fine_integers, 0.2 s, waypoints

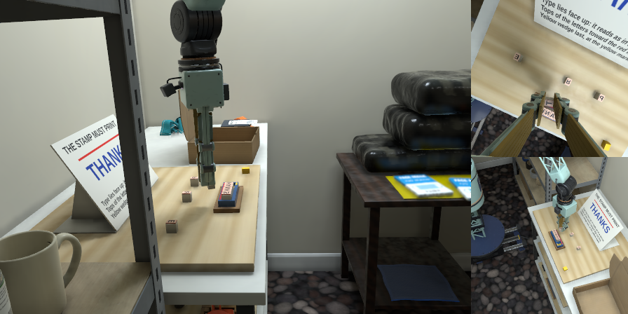R 561 -641 100, 0 0 -100, 32 -95 0, 21. Base. Camera 400 250 400, 10 -96 -28, -100 -9 -5
56124,-64140,10049,30996,5063,76,2067,0,0,0

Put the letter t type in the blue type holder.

55635,-65007,10348,31305,2474,73,1,-15,0,0
